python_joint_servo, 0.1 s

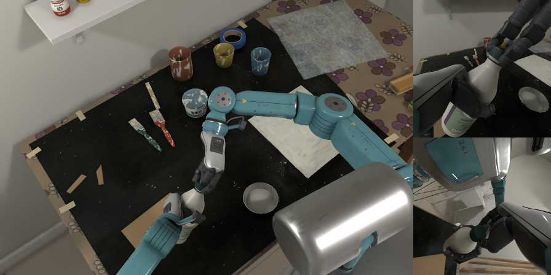R joints 94 17 -76 71 -41 80 74, 471 42 276, 0 56 -83, -84 45 30, 8, tips -2 33 120, 19 67 124, 6 45 63. L joints 84 54 -85 125 56 -46 87, 468 75 178, -14 -59 -79, -99 12 8, 44, tips 16 -16 123, 20 -81 126, 4 -69 125. Torso joints 258. Camera 9 305 1222, 49 -31 -81, -60 -80 -6
right.servo_j([1.638, 0.300, -1.333, 1.235, -0.714, 1.395, 1.298])
right.gripper.move(0.008)
right.move_thumb(-0.002, 0.033, 0.120)
right.move_index(0.019, 0.067, 0.124)
right.move_middle(0.006, 0.045, 0.063)
left.servo_j([1.459, 0.947, -1.482, 2.181, 0.971, -0.806, 1.518])
left.gripper.move(0.044)
left.move_thumb(0.016, -0.016, 0.123)
left.move_index(0.020, -0.081, 0.126)
left.move_middle(0.004, -0.069, 0.125)
torso.move(0.258)

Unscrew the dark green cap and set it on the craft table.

right.servo_j([1.657, 0.270, -1.333, 1.195, -0.736, 1.455, 1.222])
right.gripper.move(0.000)
right.move_thumb(0.015, 0.056, 0.113)
right.move_index(0.020, 0.039, 0.113)
right.move_middle(0.006, 0.044, 0.064)
left.servo_j([1.459, 0.949, -1.483, 2.188, 0.969, -0.809, 1.517])
left.gripper.move(0.030)
left.move_thumb(0.019, -0.048, 0.117)
left.move_index(0.020, -0.067, 0.126)
left.move_middle(0.005, -0.054, 0.118)
